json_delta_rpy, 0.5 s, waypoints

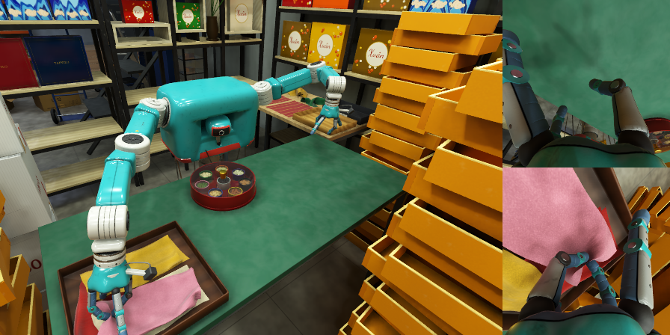R 658 -594 55, 27 -24 -93, 4 -97 26, 0, tips 0 -4 121, 81 0 120, 0 9 121, -76 0 122. L 383 409 157, -1 0 -100, 100 0 -1, 58, tips 0 15 123, 96 0 108, 0 -56 123, -97 0 108. Base. Camera 1097 -560 648, -68 52 -52, 59 81 4

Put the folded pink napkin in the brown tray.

{"right": {"position": {"x": 0.0, "y": -0.2, "z": 0.3}, "rotation": {"roll": 0.0, "pitch": 0.1, "yaw": -0.1}, "grip": 0.19, "thumb": {"thumb_x": 0.0, "thumb_y": -9.0, "thumb_z": 2.0}, "index": {"index_x": 7.6, "index_y": 0.0, "index_z": -5.0}, "middle": {"middle_x": 0.0, "middle_y": 16.7, "middle_z": 5.1}, "ring": {"ring_x": -18.4, "ring_y": 0.0, "ring_z": -11.9}}, "left": {"position": {"x": 0.0, "y": 0.1, "z": -0.1}, "thumb": {"thumb_x": 0.0, "thumb_y": 0.2, "thumb_z": 0.1}, "index": {"index_x": 0.6, "index_y": 0.0, "index_z": -0.6}, "middle": {"middle_x": 0.0, "middle_y": -0.2, "middle_z": -0.1}, "ring": {"ring_x": -0.6, "ring_y": 0.0, "ring_z": -0.4}}, "base": {"forward": 0.2, "left": 0.0, "turn_left": 0.0}}
